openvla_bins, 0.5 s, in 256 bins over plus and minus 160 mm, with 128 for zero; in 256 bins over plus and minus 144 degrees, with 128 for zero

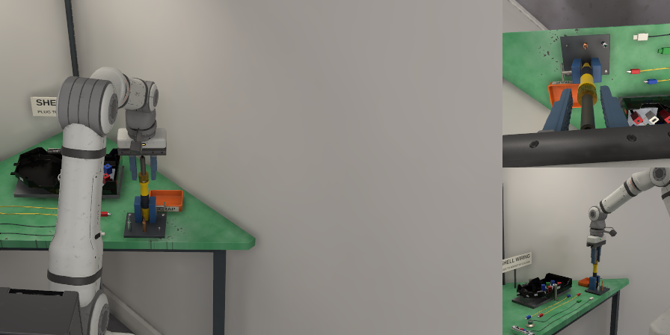R -257 16 2003, -4 79 62, -100 1 -7, 34. Camera 1409, 3 -79 -62

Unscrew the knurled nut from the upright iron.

128 128 128 128 128 128 0
